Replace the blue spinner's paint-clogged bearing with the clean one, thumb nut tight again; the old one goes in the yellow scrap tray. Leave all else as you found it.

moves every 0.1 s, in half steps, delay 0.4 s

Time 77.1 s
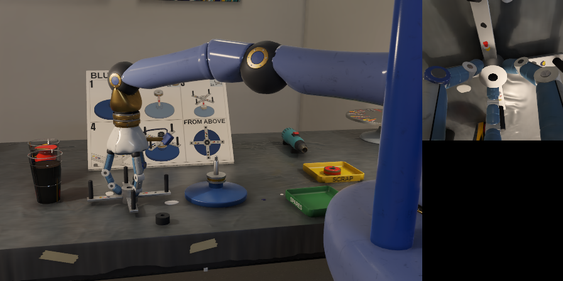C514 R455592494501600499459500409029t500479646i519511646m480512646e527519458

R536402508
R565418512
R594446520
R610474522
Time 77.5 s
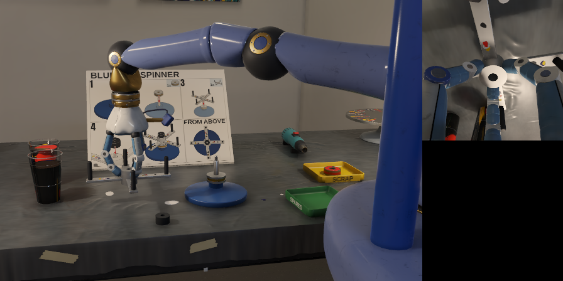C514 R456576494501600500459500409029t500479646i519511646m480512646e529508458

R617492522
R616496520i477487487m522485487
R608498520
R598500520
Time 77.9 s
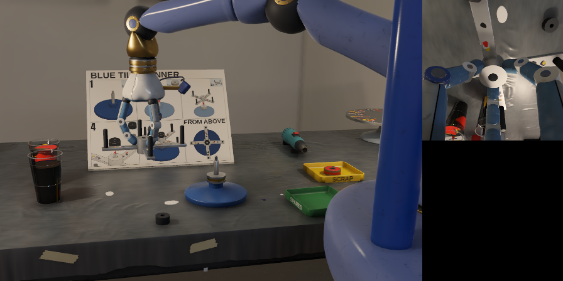C514 R467563496500600500459500409029t500479646i519511646m480512646e541489463

R583502518
R565504512
R539510508
R517514504
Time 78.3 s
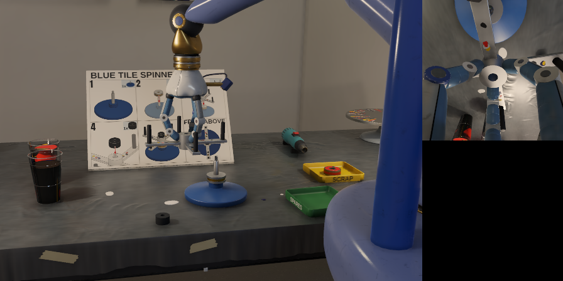C514 R491562501500600500459500409029t500479646i519511646m480512646e559472465

R504512502
hold
hold
hold
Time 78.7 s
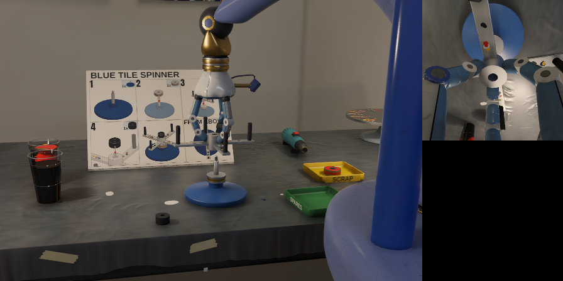C514 R504563503500600500459500409029t500479646i519512646m480512646e568466465

R502500499
R503504501
R501508502
R500510500
R500510500
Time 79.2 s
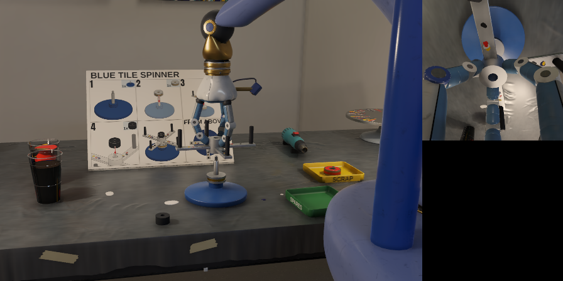C514 R505565503501600500459500409029t500479646i519512646m480512646e568467466

R500510500
R500510500
R500508500
R502508499
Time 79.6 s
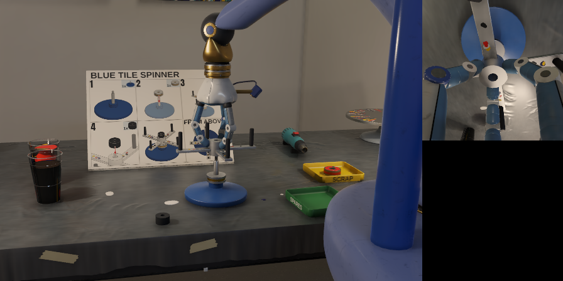C514 R505567503501600499459500409029t500479646i519512646m480512646e568467466

R500510500
R500510500
R500510500
R500508500
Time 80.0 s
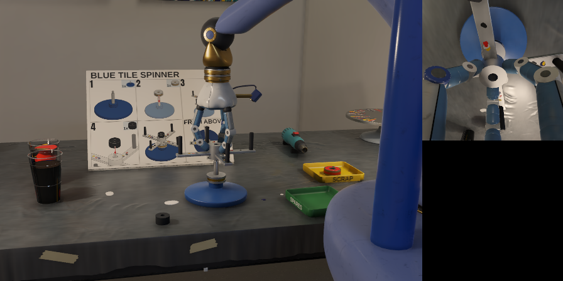C514 R505569504501600500459500409029t500479646i519512646m480512646e567468467

R500508500
R500508500
R502510499
R500510500
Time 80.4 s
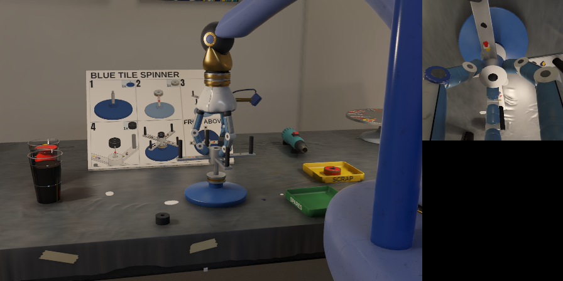C514 R505572503501600499459500409029t500479646i519512646m480512646e567469468

R500510500
R500510500
R500510500
R500510500i477487486m522485487
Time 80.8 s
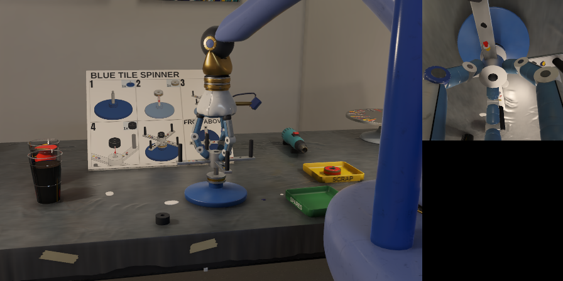C514 R505574503501600499459500409029t500479646i519512646m480512646e566470468

R500508500
R502508499
R500510500
R500508500
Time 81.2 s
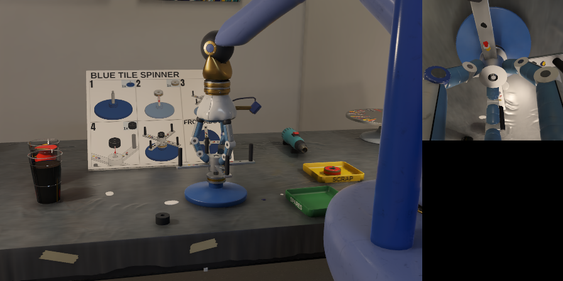C514 R505576503501600499459500409029t500479646i519512646m480512646e565471469

hold
hold
R500502500t500514494i482490491m517488491
Rt500505498i494496497m506496497
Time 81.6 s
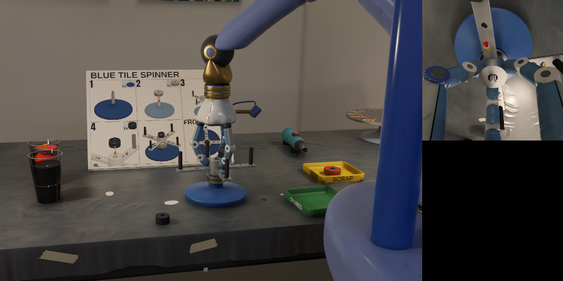C514 R505578503501600500459500409029t500479646i519512646m480512646e565472469

Rt500499500i501500500m499500500
R500498500t500499500i501501500m499501500
R500488500t500498500i501501500m499501500
R500472500t500498500i501501500m498501500
R502454499t500494500i504502500m495502500
R501442497t500494500i505502500m496502500
R493440490m498501500
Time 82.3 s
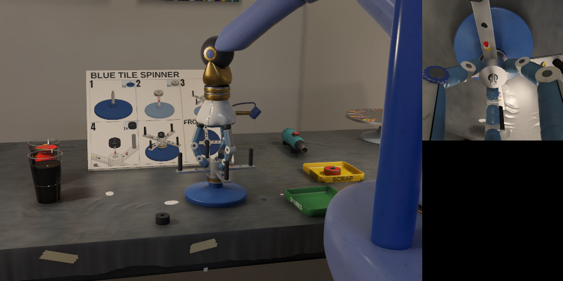C514 R505578503501600500459500409034t500476647i521513646m478513646e565472469

R482446476
R466466451
R450486430
R442498418
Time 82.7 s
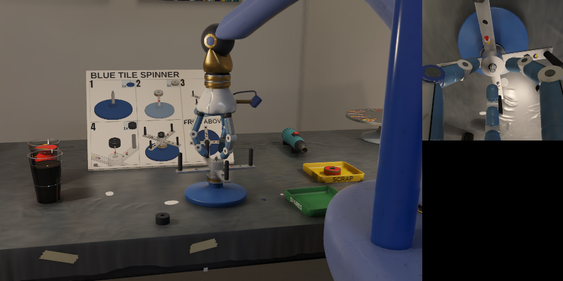C514 R505570503500600500459500409042t500471647i524515646m474515646e567469467

R440502415
R440502415
R441504417
R443518420
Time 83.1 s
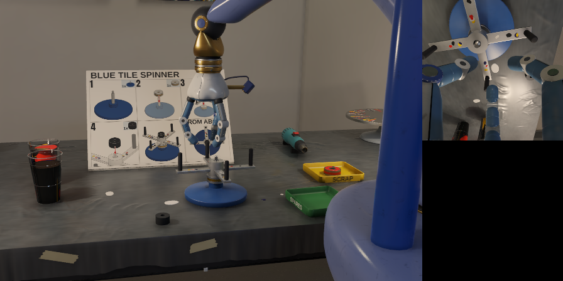C514 R498563494501600500459500409045t500470647i526515646m474515646e565465462

R449538428
R463560450
R480574473
R492574488
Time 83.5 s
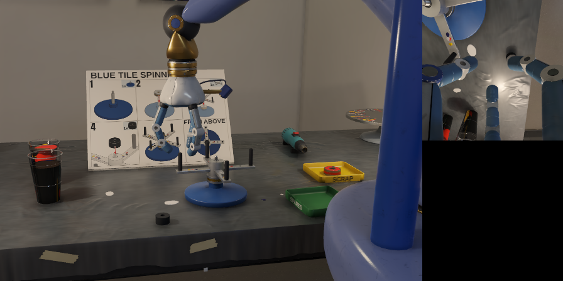C514 R484564475501600500459500409045t500470647i526515646m474515646e554467455

R498562497
R500544500
R503530501
R502514499
